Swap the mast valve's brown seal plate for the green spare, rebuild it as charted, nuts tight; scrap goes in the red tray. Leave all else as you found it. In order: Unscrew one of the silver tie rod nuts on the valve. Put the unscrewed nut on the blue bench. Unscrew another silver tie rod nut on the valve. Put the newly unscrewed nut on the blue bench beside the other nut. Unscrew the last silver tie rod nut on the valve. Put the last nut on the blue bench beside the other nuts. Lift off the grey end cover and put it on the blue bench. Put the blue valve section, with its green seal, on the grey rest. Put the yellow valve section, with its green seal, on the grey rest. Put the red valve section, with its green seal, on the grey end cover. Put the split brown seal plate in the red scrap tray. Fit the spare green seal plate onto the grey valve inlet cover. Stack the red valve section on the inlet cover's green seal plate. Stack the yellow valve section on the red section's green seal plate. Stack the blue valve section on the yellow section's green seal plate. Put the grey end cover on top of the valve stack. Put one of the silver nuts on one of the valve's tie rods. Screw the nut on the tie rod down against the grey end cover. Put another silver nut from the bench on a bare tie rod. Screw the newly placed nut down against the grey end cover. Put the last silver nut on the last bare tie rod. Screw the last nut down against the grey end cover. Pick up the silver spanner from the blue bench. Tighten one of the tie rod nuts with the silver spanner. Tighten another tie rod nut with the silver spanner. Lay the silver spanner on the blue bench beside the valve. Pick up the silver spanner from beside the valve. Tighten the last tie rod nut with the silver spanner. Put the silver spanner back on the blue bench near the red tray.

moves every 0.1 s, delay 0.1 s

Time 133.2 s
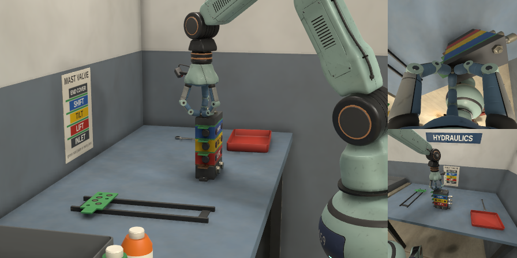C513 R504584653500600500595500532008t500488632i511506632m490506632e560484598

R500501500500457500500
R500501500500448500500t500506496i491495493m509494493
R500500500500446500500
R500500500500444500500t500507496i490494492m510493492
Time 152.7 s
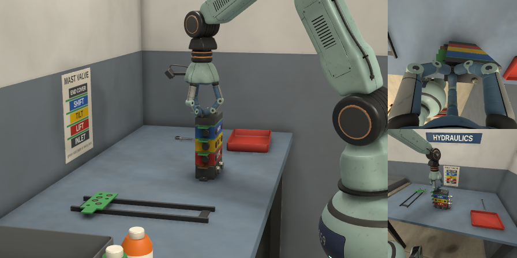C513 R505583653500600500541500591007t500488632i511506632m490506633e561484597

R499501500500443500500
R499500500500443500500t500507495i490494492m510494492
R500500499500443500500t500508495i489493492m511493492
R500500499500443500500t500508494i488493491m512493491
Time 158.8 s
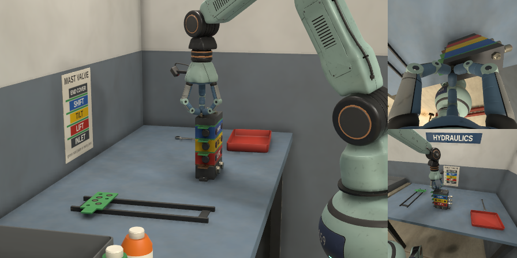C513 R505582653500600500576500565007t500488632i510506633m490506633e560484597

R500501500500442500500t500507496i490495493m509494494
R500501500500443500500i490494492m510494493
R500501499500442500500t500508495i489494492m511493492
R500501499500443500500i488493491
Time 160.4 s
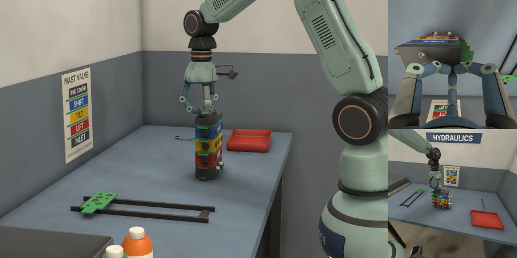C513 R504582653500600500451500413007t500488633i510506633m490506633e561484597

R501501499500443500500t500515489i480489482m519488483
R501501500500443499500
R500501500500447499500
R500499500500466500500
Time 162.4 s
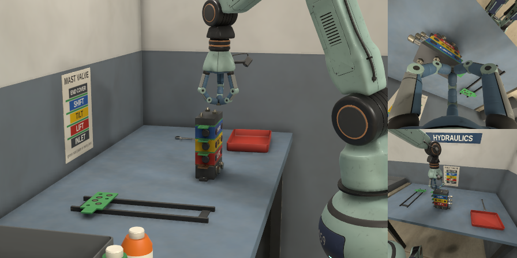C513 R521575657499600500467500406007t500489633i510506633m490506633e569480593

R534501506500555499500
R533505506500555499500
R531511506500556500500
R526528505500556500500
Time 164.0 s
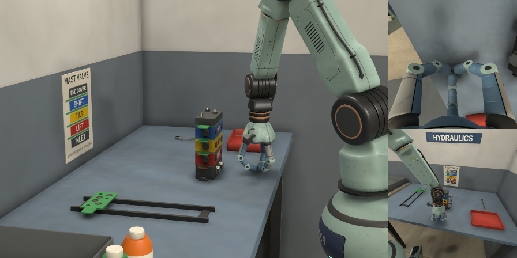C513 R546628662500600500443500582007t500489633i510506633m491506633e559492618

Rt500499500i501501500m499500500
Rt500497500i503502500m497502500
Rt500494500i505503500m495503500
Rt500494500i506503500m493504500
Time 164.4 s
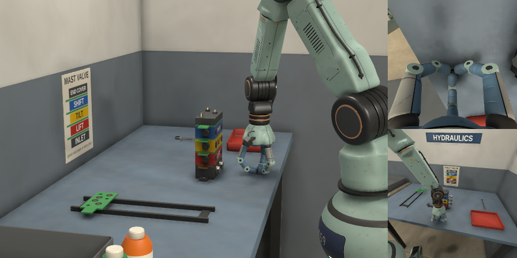C513 R546628662500600500443500582013t500485633i513508633m488507633e559492618

Rt500497500i503502500m496502500
Ri501500500
hold
Rm501500500
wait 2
R500491500
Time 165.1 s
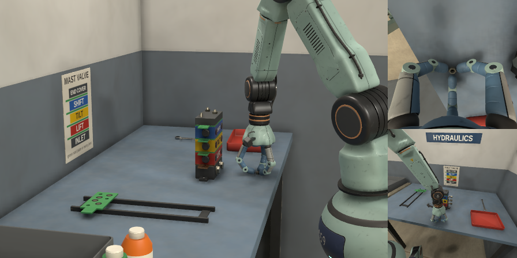C513 R546628662500600500443500582019t500482633i516509633m485509633e559492618

R500481500500501500500
R499469500500507500500
R497460501500514500500
R495453502500526500500
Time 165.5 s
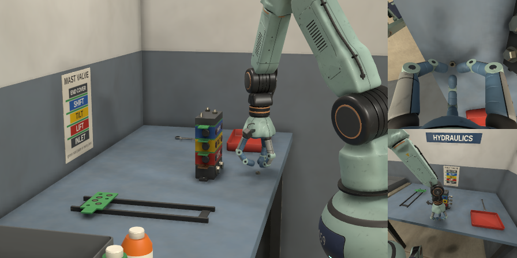C513 R545618662500600500450500586019t500482633i516509633m485509633e564486610

R493448503501538500500
R491444503501544500500
R490443503500546500500
R489443504500549500500
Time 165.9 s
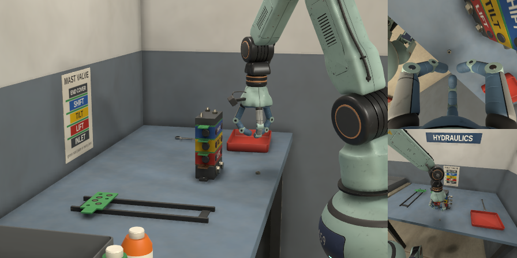C513 R542594663500600502505498600019t500482633i516509633m485509633e571480597

R486447505500552499500
R481460506500553499500
R475473508500555499500
R471487511500554499500
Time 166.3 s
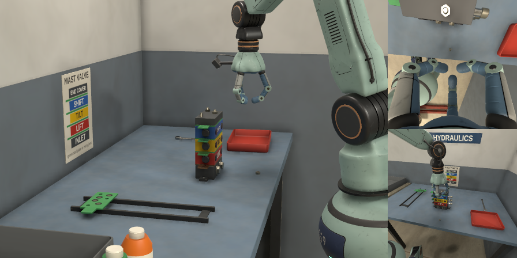C513 R535573665502600501574498567019t500482633i516509633m485509633e572479594

R467495512500555500500
R465500512500556500500
R466502511500554500500
R469503510500549500500
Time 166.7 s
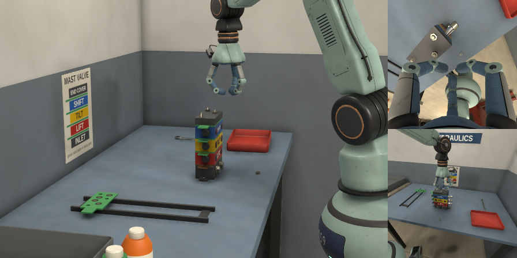C513 R521571670503600498599496490019t500482633i516509633m485509633e564484603

R472502510500544500500
R480501507500532500500
R487501504500522500500
R494501502500511501500
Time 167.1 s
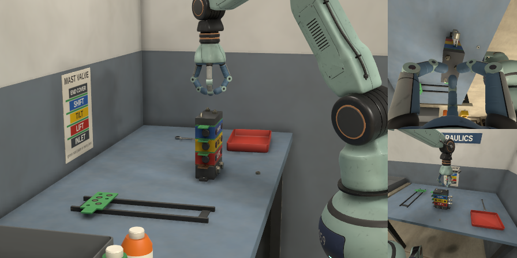C513 R510572673503600496577496437019t500482633i516509633m485509633e559488609

hold
R500500500500500500500
hold
R500501500
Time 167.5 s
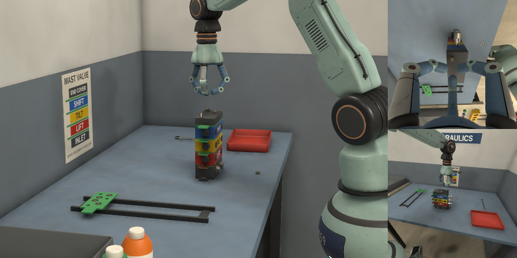C513 R509572673502600496573496432019t500482633i516509633m485509633e558488609

R501507500
R501515500
R500520500
R500521500
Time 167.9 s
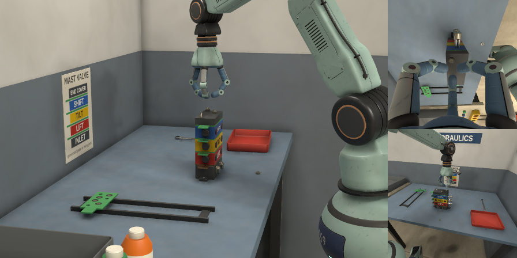C513 R509576674502600496573496432019t500482633i516509633m485509633e558489610

R500519499
R500514499
R500507500
hold
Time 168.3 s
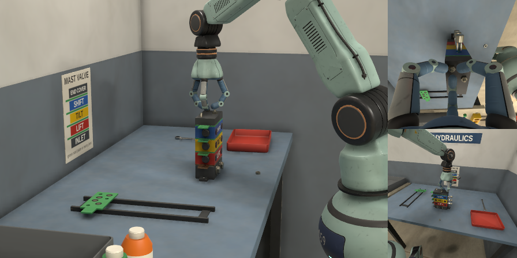C513 R509583673502600496574496432019t500482633i516509633m485509633e556490611

hold
Rt500505500i495498500m504497500
hold
Rt500505500i495498500m504497500
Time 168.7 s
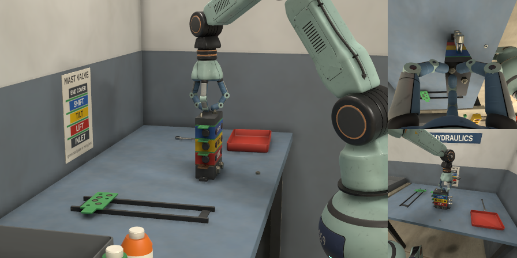C513 R509584673502600496574496432013t500486633i512507633m488507633e556490611

Rt500505500i495497500m505497500
Rt500499500i496497500m505497500
Rt500501499i499499499m501500499
Rt500504496i495497495m505497495
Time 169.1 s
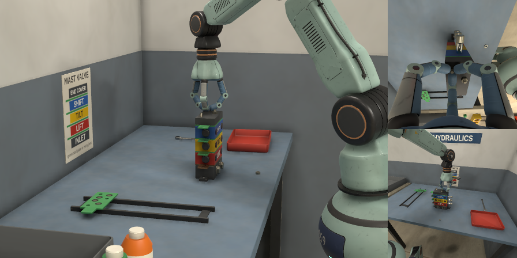C513 R509583673502600496574496432007t500487633i510506633m491505633e556490611

Rt500505497
Ri495497497m505497497
R500501500t500505498i494496497m505496497
Rt500506497i494496496m506496496
Ri493496495m507495495
Rt500507496i492495494
R500501500500496500500m508494494
R500501500499477501500t500508495i491494493m509494493
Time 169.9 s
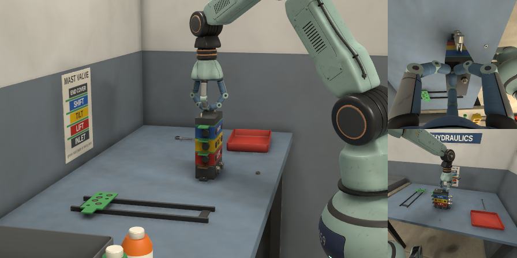C513 R509583673502600496575496434007t500488633i510506633m491506633e556490611

R500501500499456502500
R500501500499446502500t500509495i489493492m510493492
R500501500499444502500t500509494i489493491m511493491
R500501500498445502500
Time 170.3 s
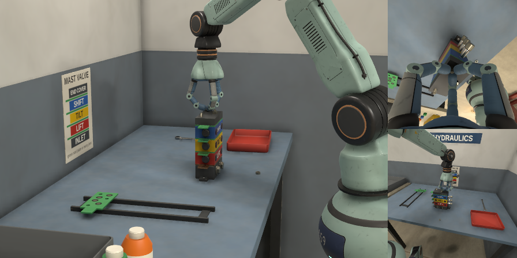C513 R509583674502600496600498502007t500488633i510506633m491506633e556490611

R500501499498445502500t500510493i487492490m512492490
R500501499499445502500t500511493i487492489m513491489
R500501499499445502500
R500501499498445502500t500512492i485491488m514491488
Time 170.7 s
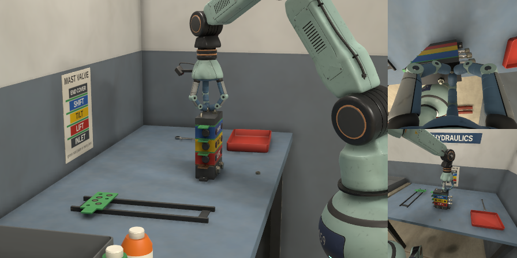C513 R509583674502600496566501575007t500488633i510506633m491506633e556490611

R500501499498445502500i485490487m515490487
R500501499499445502500
R500501499499445502500t500513491i484490486m516489486
R500501499498444502500t500513490i483489485m516489485
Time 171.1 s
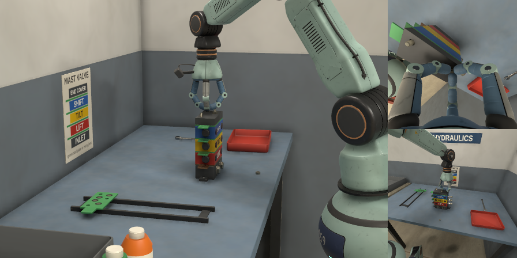C513 R509583674502600497489504599007t500488633i510506633m491506633e556490611

R500501499498444502500t500514489i482489484m517488484
R500501499498444502500
R500501498499445502500t500515489i481488483m518488483
R501501499499445502500
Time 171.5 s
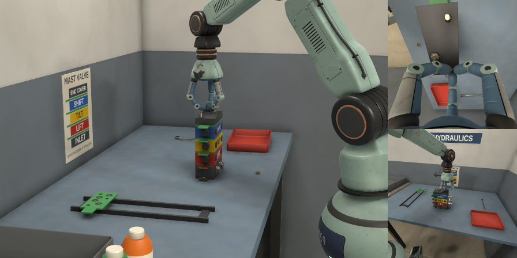C513 R509583674502600496418504558007t500488633i510506633m491506633e556490611

R501501499498445502500
R501501499498445502500
R501501499499444502500
R501501499499444502500
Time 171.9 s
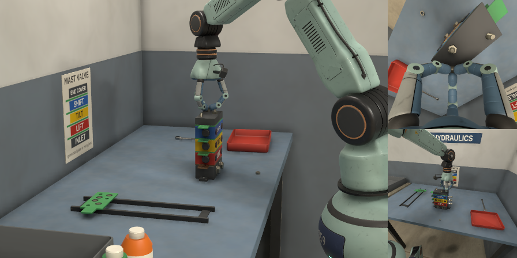C513 R509583674502600496402501478007t500488633i510506633m491506633e557490611

R501501499498444502500
R501501499498445502500
R501501499499446502500
R501501499499444502500
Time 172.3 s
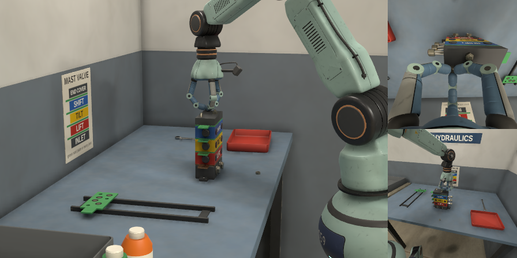C513 R509583674502600496451497413007t500488633i510506633m491506633e556490611

R501501499499445502500
R501502500499446502500
R501501500499449502500t500511492i485490487m514490488
R500501500499467501500t500504497i494496496m505496496
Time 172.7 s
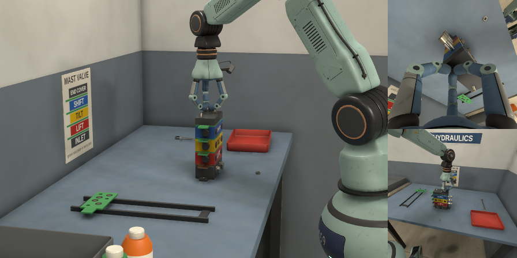C513 R509583673502600496530496405007t500488633i510506633m491506633e557490611

R500501500499489500500t500499500i501501500m499501500
Rt500497500i503502500m497502500
Rt500494500i505503500m495503500
Rt500494500i506503500m495503500
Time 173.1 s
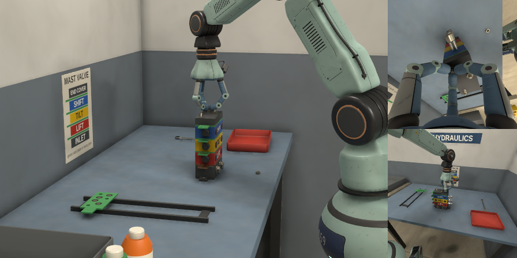C513 R509583673502600496540495408013t500485633i512508633m488508633e556490611

Rt500497500i504501500
Ri502500500m498500500
hold
hold
R500499500500504500500
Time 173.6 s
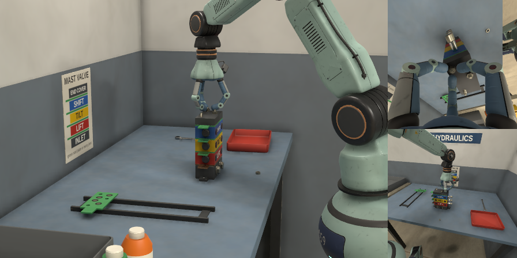C513 R509583673502600496539495408020t500482633i516509633m485509633e556490611

R500498500501524499500
R500498500501546498500
R500499500501556498500
R500500500501557498500
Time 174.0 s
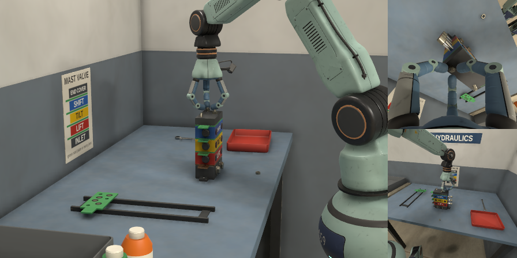C513 R509582673502600496482496402020t500482633i516509633m485508633e557490611

R500500500501556498500
R500500500501557497500
R500500500501558497500
R500500500502558498500
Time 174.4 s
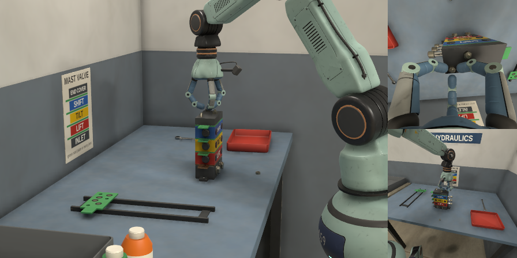C513 R509582673502600496413500450020t500482633i516509633m485508633e556490611

R500500500502556498500
R500500500501556498500
R500500500501556498500
R500500500501556498500
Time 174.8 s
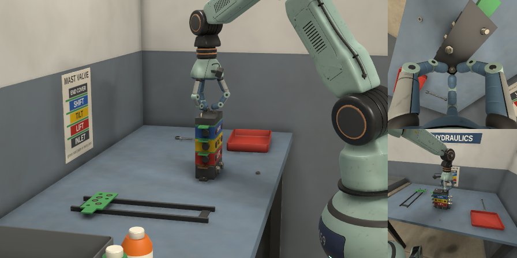C513 R509582673502600496406503534020t500482633i516509633m485508633e557490611

R500500500501557498500
R500500500501557498500
R500500500501557498500
R500500500501557498500
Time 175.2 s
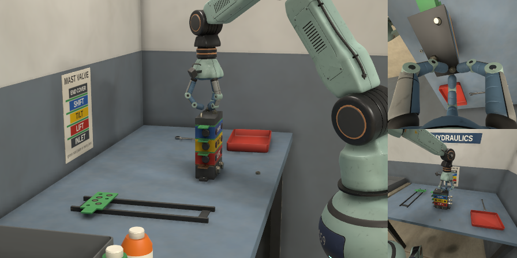C513 R509582673502600496466505594020t500482633i516509633m485508633e557490611

R500500500501556498500
R500500500502557498500
R500500500502557498500
R500500500501557498500
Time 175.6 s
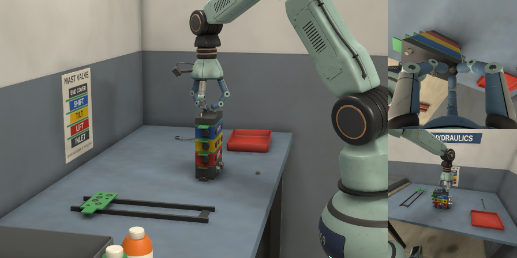C513 R509582673502600496549502587020t500482633i516509633m485508633e557490611

R500501500501558498500
R500502500501557498500t500506500i495497500m505498500
R500502499501556498500
R500501500501553498500t500506499i495497499m505497499
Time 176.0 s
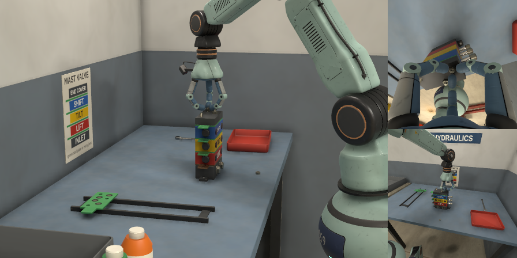C513 R509583673502600496598499518012t500486633i512507633m488507633e557490611

R500501500501534498500t500505499i495497499m505497499
Rt500499500i500500499m504497500
Rt500500499i498499499m501500500
R501501500500500500500t500503497i494497496m504497496
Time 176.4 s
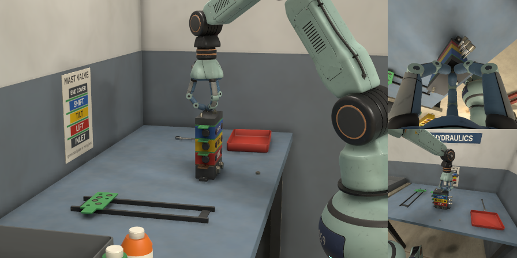C513 R509583673502600496599497488008t500488632i511506633m491505633e556490611

hold
R500501500500495500500
R500501500499475501500t500504498m505497496
R500501500499454502500t500505498i493496496m506497496
R500501500499444502500t500505497i493496495m507496495
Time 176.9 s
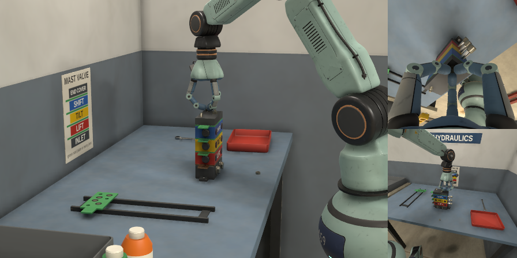C513 R509583673502600496599498514008t500488632i511506632m490505633e557490611

R500501500499443502500
R500501500498443502500t500506496i491495494m508495494
R500501500498443502500
R500501500498443502500t500507495i490494493m509495492
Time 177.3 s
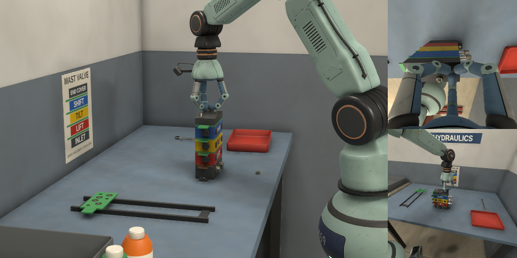C513 R509583674502600496553502584007t500488632i511506632m490505633e556490611

R500501499499443502500t500508495m510494492
R500501499499443502500i489493492m511494491
R500501499498443502500
R500501499498443502500t500509494i487492491m512493490
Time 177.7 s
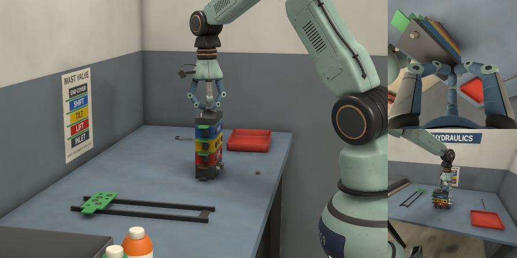C513 R509583674502600496470504595007t500488633i511506633m491506632e556490611

R500501499498443502500
R500501499499443502500t500510493i486491489m513492489
R500501499499443502500t500510492i485491488m514491488
R500501499498443502500
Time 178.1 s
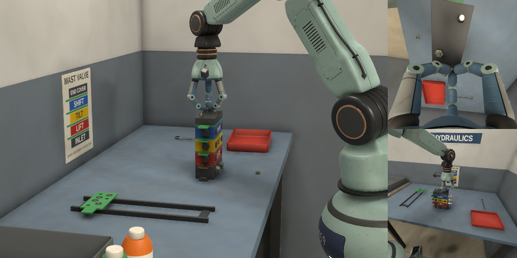C513 R509583674502600497408503538007t500489633i511506633m490506632e557490611

R500501499498442502500t500511492i484490487m515491487
R500501499499443502500t500512491i484490486m516490486
R500501499499442502500i483489485m516490485
R500501499498442502500
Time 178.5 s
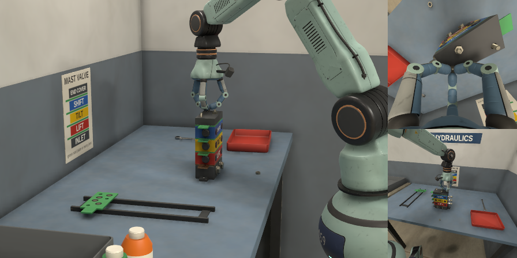C513 R509583674502600497411500454007t500489633i511506633m490506632e556490611

R501501499498442502500t500513490i482489484m518489484
R501501499499443502500t500514490i481488483m518489483
R501501499499443502500
R501501499498442502500
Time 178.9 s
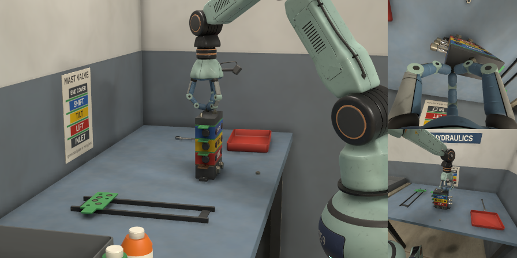C513 R509583674502600496477497403007t500489632i511506633m490506633e556490611

R501501499498446502500t500511493i485491488m514491488
R501501499499467501500t500504497i495497496m505497496
R501501499500487501500t500499500i501500500m499500500
Rt500497500i503502500m497502500
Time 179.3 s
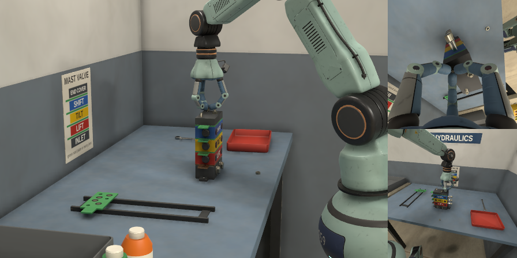C513 R509583674502600496539496408007t500488632i511506633m490506633e557490611

Rt500495500i505503500m495503500
R500500500t500494500m495503500
Rt500496500
Rt500499500
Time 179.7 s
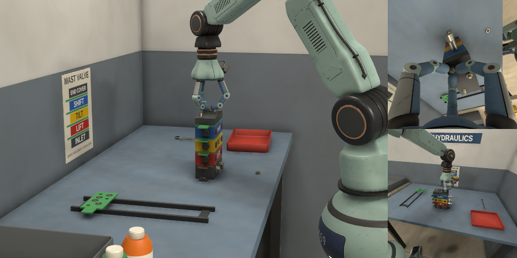C513 R509583673502600496540496408018t500483632i515508633m486508632e557490611

hold
hold
R500499500500504499500
R500498500500524499500
R500498500501546498500
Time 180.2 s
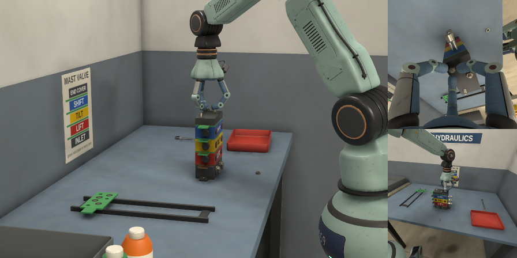C513 R509583673502600496533496406019t500482632i515509633m485509633e557490611

R500499500501556498500
R500500500501556498500
R500500500501557498500
R500500500501558497500
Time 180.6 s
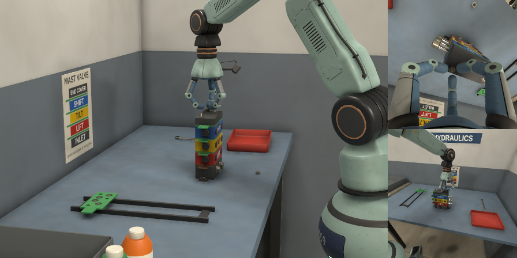C513 R509582673502600496452497412019t500482632i515509633m485509633e557490611

R500500500501557497500
R500500500502557498500
R500500500502557498500
R500500500501557498500
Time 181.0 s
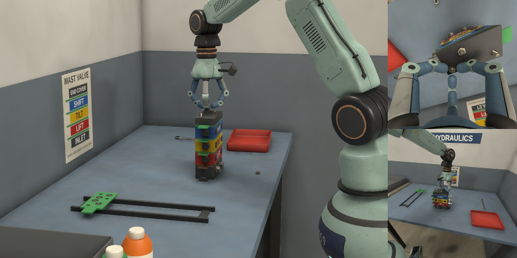C513 R509582673502600496402501480019t500482632i515509633m485509633e557490611

R500500500501557498500
R500500500501557498500
R500500500501557498500
R500500500501556498500
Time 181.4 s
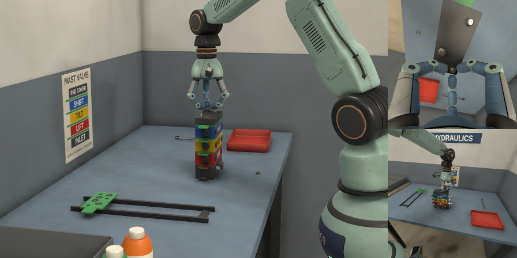C513 R509582673502600496422504562019t500482632i515509633m485509633e557490611

R500500500501558498500
R500500500501558498500
R500500500501557498500
R500500500502556498500
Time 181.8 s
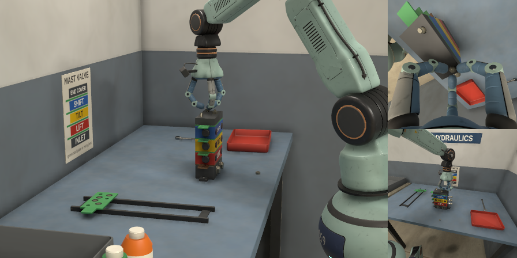C513 R509582673502600496498504600019t500482632i515509633m485509633e557490611

R500500500502557497500
R500500500501557498500
R500501500501557498500
R500502500501557498500t500505500i495497500m504498500
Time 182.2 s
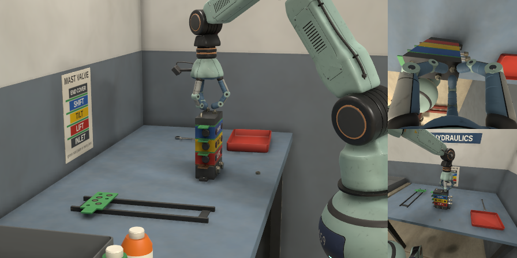C513 R509582673502600496575501566019t500482632i515509633m485509633e557490611

R500502500501557498500
R500501500501552498500t500505500i495497500m504498500
R500501500501533498500t500504500i495497499m504497500
R500501500501511499500t500504500i499500499m504497500
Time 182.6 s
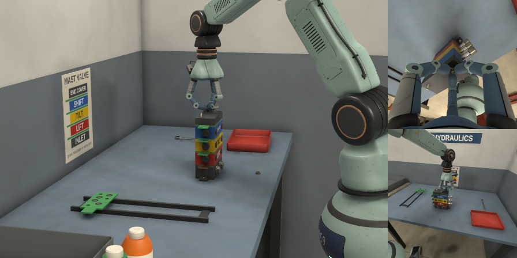C513 R509583673502600496600498492009t500488632i511506633m489507633e556490611

R500501499500502500500t500499500m504497500
Rt500502498i495497497m504498497
R501501500500495500500t500503497i494496496m504497496
R500501501500475501500i494497497
